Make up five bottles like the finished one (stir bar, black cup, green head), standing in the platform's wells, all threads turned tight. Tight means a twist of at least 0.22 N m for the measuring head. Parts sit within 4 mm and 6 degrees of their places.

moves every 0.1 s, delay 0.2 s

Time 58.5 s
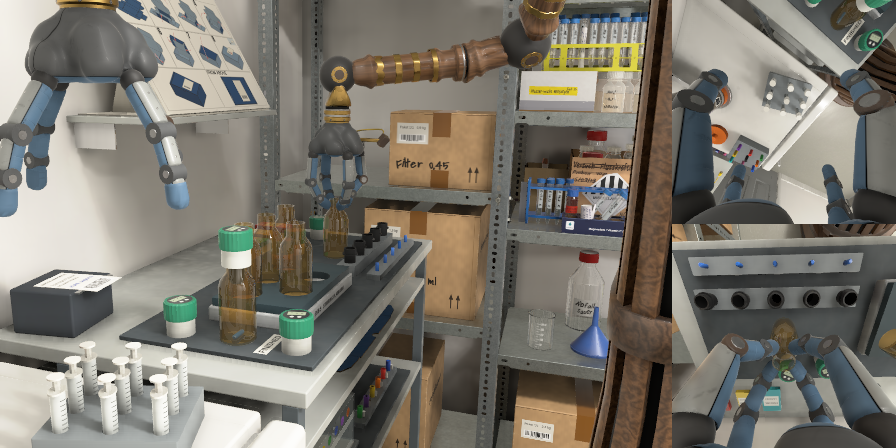C513 R505565601500600500409500459026t500477678i523499678m500523678r477500677e608477601 L439527416500600500550500586195t500610679i610500679m500390679r390500679e502464333

R502479491
R502470480r523499487
R502466468500501500500t500517490i475501485m499475485r524499486
R501468458
R499474450499502499500e488504496
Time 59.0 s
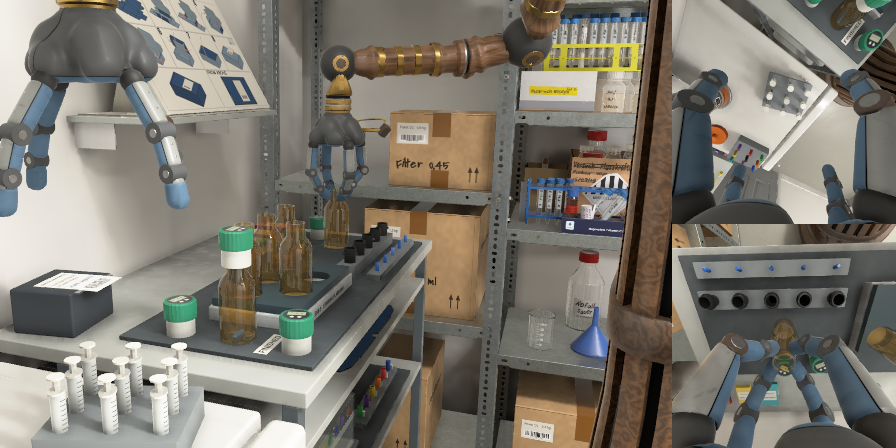C513 R505556595499600501409500459026t500477677i523499678m500523677r477500677e610476602 L439527416500600500550500586195t500610679i610500679m500390679r390500679e502464333

R497483446499503499500e483508492
R496490444500503500500e481512488
R496495443500503500500
R495496444499503500500
R493500444499503500500
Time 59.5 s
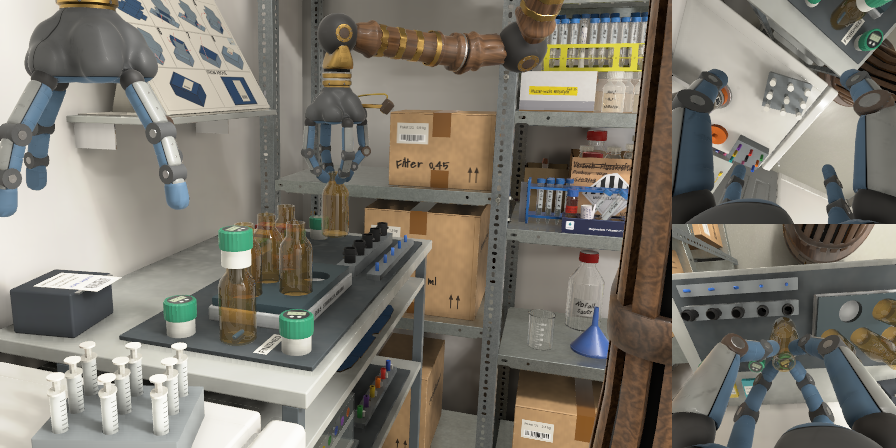C513 R504546570499600501407500463025t500477677i523500678m500523677r477500677e605479599 L439527416500600500550500586195t500610679i610500679m500390679r390500679e502464333

R490505445500502500500
R488511449500502500500
R486514456
R488512468499501500500e478507484
R492509480
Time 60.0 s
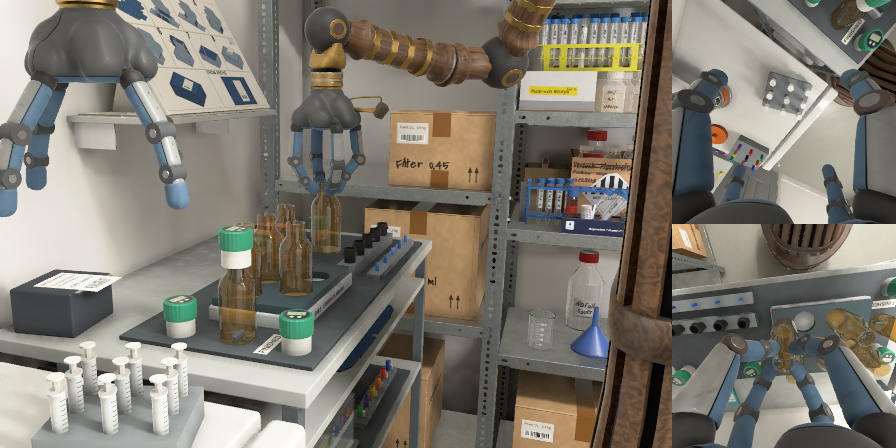C513 R498548537500600501405500468025t500477677i523500678m500523677r477500677e588490584 L439527416500600500550500586195t500610679i610500679m500390679r390500679e502464333

R497505491
hold
hold
hold
R501499500
